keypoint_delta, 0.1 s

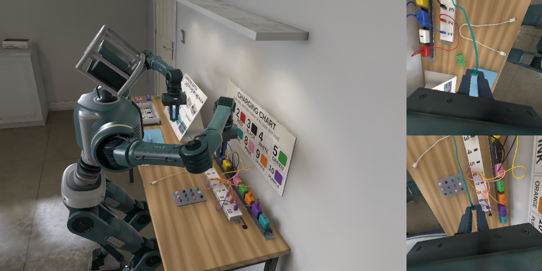R 113 669 1065, 0 100 -1, 96 1 29, 11. L -100 668 1362, 1 100 0, -95 0 -30, 16. Base. Camera 910, 3 49 87, 100 -6 0

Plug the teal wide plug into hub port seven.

R498499499512499505490499499 L498499500515500504485500495 B509496510
